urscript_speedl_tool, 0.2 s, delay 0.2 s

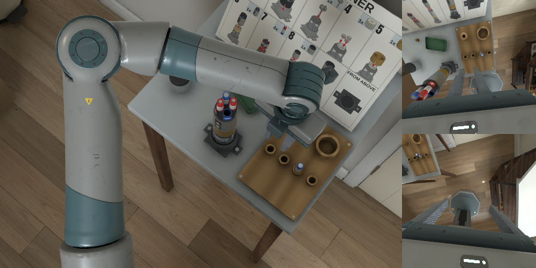R 243 923 -28, 0 100 0, 50 0 -87, 128. L 155 1080 370, -1 100 1, 75 1 -66, 30. Camera 1253, 0 94 33, 100 1 0

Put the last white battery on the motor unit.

speedl(in_tool([0.000, 0.000, 0.000, 0.00, 0.00, 0.00]), a=5) # right
rq_move(0) # right
speedl(in_tool([0.019, 0.081, 0.123, -0.01, 0.01, -0.01]), a=5) # left
rq_move(196) # left
